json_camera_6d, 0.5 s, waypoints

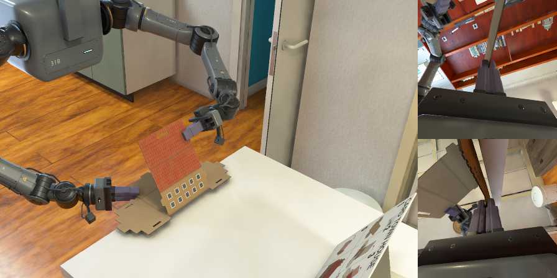R -225 167 1528, 99 -1 13, -6 82 57, 6. L -71 -11 1507, -63 45 -63, 66 -10 -74, 1. Base. Camera 987, 3 -84 -54
{"right": {"position": [-0.225, 0.167, 1.528], "rotation": [0.112, 0.578, -0.808, -0.064, 0.816, 0.575], "gripper": 0.006}, "left": {"position": [-0.071, -0.011, 1.507], "rotation": [0.402, 0.885, 0.234, 0.662, -0.104, -0.742], "gripper": 0.001}, "base": [0.000, 0.000, 0.000]}

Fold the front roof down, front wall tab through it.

{"right": {"position": [-0.218, 0.163, 1.518], "rotation": [-0.002, 0.856, -0.517, -0.463, 0.458, 0.759], "gripper": 0.000}, "left": {"position": [-0.066, 0.006, 1.511], "rotation": [0.385, 0.886, 0.258, 0.670, -0.076, -0.739], "gripper": 0.000}, "base": [0.000, 0.000, 0.000]}
